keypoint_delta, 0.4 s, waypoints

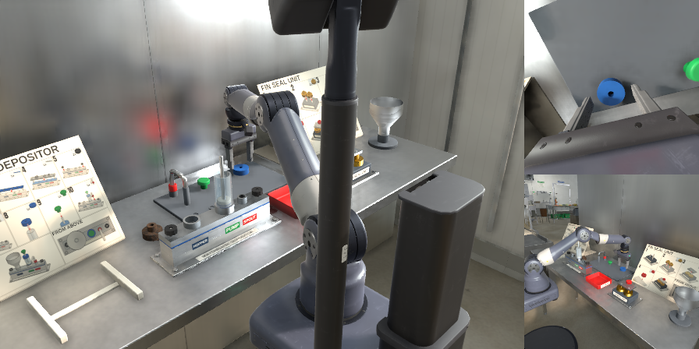R -88 694 1484, 1 100 0, -74 0 -67, 72. Base. Camera 1647, -1 45 89, 100 2 0

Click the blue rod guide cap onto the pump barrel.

R500501501499499501499500501 B500500500
